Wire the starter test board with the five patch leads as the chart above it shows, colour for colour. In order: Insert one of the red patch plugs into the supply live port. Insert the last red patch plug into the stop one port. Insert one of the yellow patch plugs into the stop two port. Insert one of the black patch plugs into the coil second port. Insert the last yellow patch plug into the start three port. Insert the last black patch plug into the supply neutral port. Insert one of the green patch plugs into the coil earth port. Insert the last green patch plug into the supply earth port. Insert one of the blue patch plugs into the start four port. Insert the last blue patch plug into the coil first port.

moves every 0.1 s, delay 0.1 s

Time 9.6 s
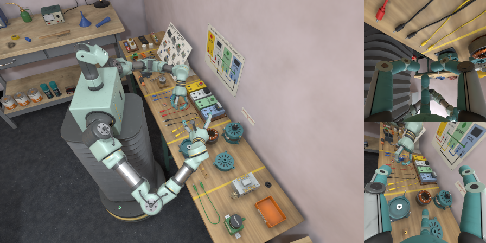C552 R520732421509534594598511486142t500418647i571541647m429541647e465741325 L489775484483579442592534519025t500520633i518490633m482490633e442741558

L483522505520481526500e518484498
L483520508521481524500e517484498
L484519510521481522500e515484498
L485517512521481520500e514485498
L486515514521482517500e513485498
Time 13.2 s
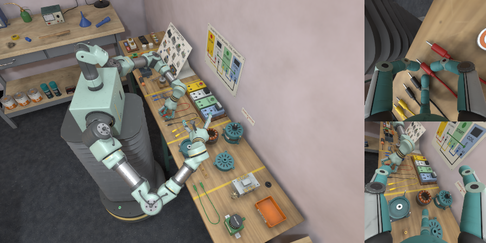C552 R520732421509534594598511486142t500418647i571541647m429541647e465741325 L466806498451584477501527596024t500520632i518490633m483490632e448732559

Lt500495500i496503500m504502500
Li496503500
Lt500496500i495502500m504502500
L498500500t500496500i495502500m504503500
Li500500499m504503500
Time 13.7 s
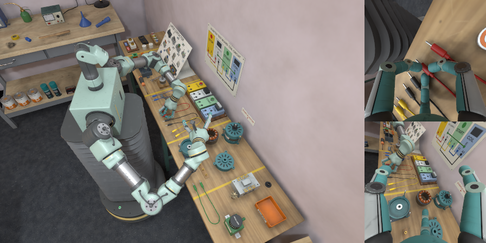C552 R520732421509534594598511486142t500418647i571541647m429541647e465741325 L466806498451584477501527596014t500515632i513492633m487492633e448732559

Lt500500499i498501499m501501499
Lt500499498i495503497m504502497
hold
Li496502498m503503497
L499501500t500498499i498501500
Li500500501
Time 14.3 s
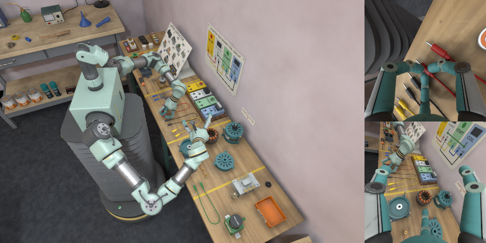C552 R520732421509534594598511486142t500418647i571541647m429541647e465741325 L466806498451584477501527596011t500514632i510494630m488492632e448732559

L499502500
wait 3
L499501500
L499498500
L500495501t500498498i501500502m502504497
L501488501
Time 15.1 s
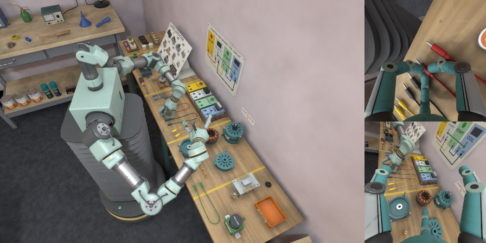C552 R520732421509534594598511486142t500418647i571541647m429541647e465741325 L466806498451584477501527596011t500514632i510494630m488492632e448733559

L502482502t500498499m501504498
L501484501t500499499m501503499
hold
Li499500499m501502499
L500498500
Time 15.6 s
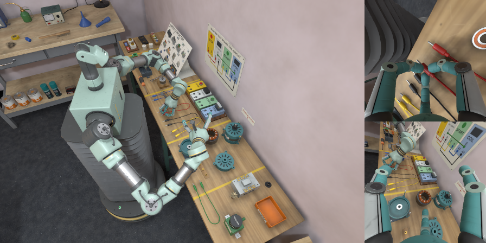C552 R520732421509534594598511486142t500418647i571541647m429541647e465741325 L466802498451584477501527596012t500515632i511494632m487493632e448730560

hold
L500497500t500498499i499501499m502502498
L500489500t500497498i498501499m503503497
L502480501m504503497
L504473502t500496498
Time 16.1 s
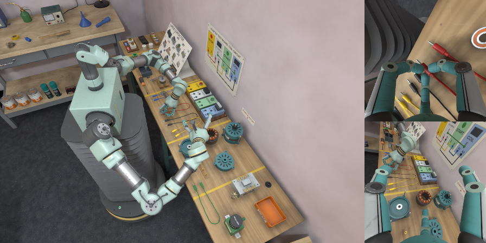C552 R521732421509534594598511486142t500418647i571541647m429541647e465741325 L467801499451584477501527596011t500515632i510494630m488493632e448730560

L504474502t500495498i497502499m505504497
L502481501t500495497i496502498m506505496
Lt500495497i496502498m506506495
L499496500i498502499
Lt500494496
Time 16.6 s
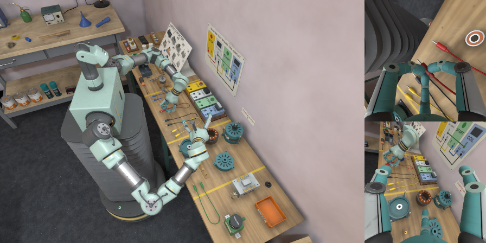C552 R520732421509534594598511486142t500418647i571541647m429541647e465741325 L468792499451584477501527596008t500514632i507496629m488493632e449725561

Li500500501
hold
hold
hold
Li503498503m506507494
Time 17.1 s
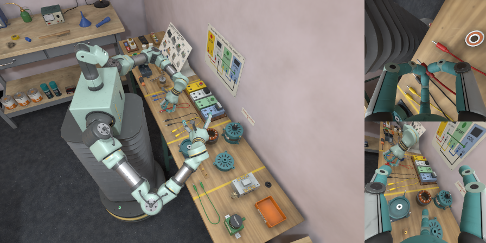C552 R520732421509534594598511486142t500418647i571541647m429541647e465741325 L468792499451584477501527596008t500514632i507496629m488493632e449725561

Li496502500
Li496502500
Li496502501
Li496502500m507506494
hold
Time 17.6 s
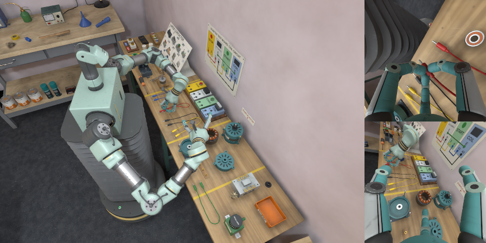C552 R520732421509534594598511486142t500418647i571541647m429541647e465741325 L468792499451584477501527596008t500515632i505497630m487493632e449725561

hold
hold
hold
L503493503498503496500
L507486507495506492500
L513475513492511486500
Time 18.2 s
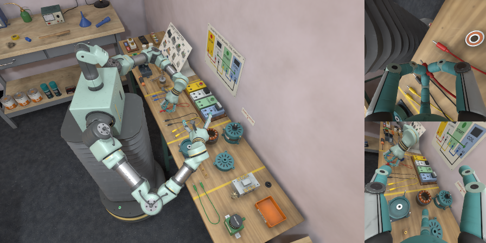C552 R520732421509534594598511486142t500418647i571541647m429541647e465741325 L469791500452585477503528596008t500515632i505497631m487493632e448724562

L517468517490515482500
L523460522488519477500
L526457525488522474500
L530459528488524472500
L532466530490525471500
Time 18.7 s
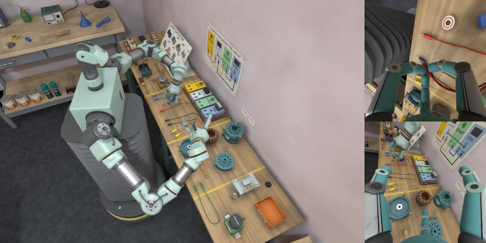C552 R520732421509534594598511486142t500418647i571541647m429541647e465741325 L477779507470591473532537587008t500515632i505497631m487493632e442715569

L536477534491525470500
L540487537493525470500
L542496539495525469500
L544501540497525469500
L544504540499525468500
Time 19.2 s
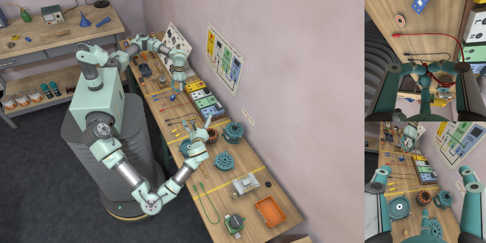C552 R520732421509534594598511486142t500418647i571541647m429541647e465741325 L494770521500594466574523563008t500515632i505497631m487493632e432709574

L544505540501524468500
L543507540503524468500
L541511538504522469500
L531523528504516476500
L519535517503510485500
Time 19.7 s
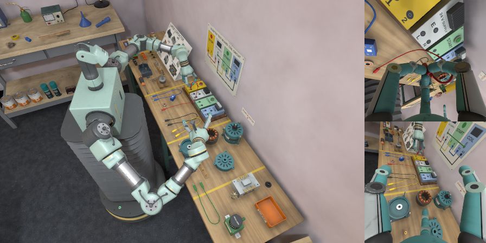C552 R520732421509534594598511486142t500418647i571541647m429541647e465741325 L515773539529587461593483531008t500515632i505497631m487493632e428711575

L507536506
L502529501
L499516499
L499506498500500499500
hold
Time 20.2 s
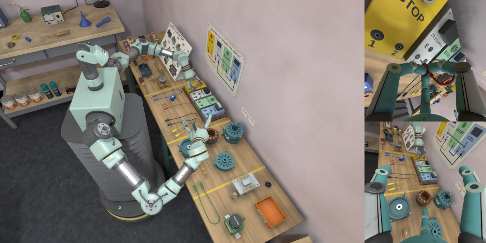C552 R521732421509534594598511486142t500418647i571541647m429541647e465741325 L520786543537584460593470523008t500515632i505497631m487493632e430718573

hold
hold
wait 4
L498502498501499500500
L498505498
L497507498
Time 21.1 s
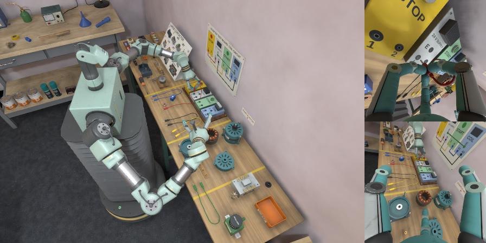C552 R520732421509534594598511486142t500418647i571541647m429541647e465741325 L520786543537584460592469523008t500515632i505497631m487493632e430718573

L498505499
L499504499
L499503499
L499503499
L499503499
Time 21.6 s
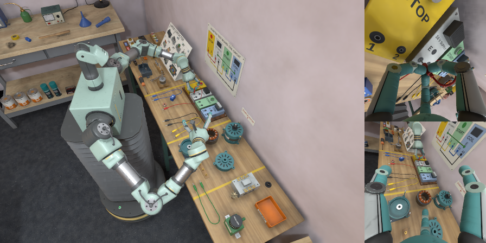C552 R520732421509534594598511486142t500418647i571541647m429541647e465741325 L520789543538584461592469523008t500515632i505497631m487493632e430719573

L499503500
L500502500
L499501500
L498501499
L497501498
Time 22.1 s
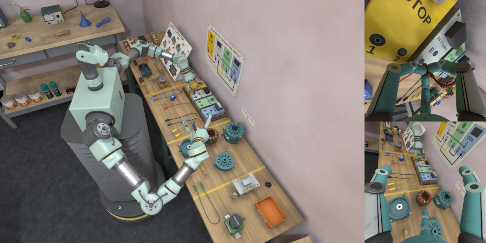C552 R520732421509534594598511486142t500418647i571541647m429541647e465741325 L520791543538584461592469523008t500515632i505497631m487493632e430720572

L498502498
L499502498
L501502498
L500503499
L499503499
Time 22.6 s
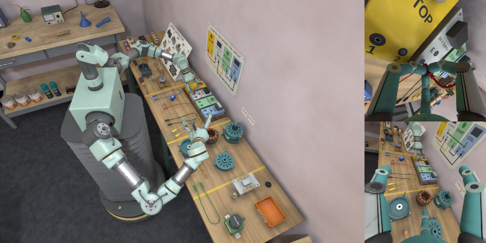C552 R520732421509534594598511486142t500418647i571541647m429541647e465741325 L520791543538584461592469523008t500515632i505497631m487493632e430720572

hold
L499502499
L499501499
hold
hold
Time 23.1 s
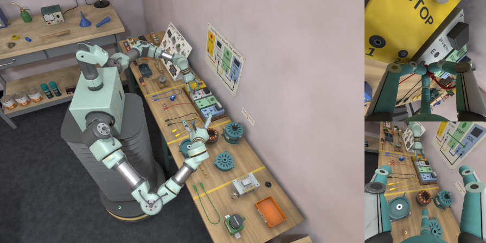C552 R520732421509534594598511486142t500418647i571541647m429541647e465741325 L520792543538584461592469523008t500515632i505497631m487494632e430721572

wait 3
L499500498
L500501497
L500501498
L500501500
L498501501i499502502
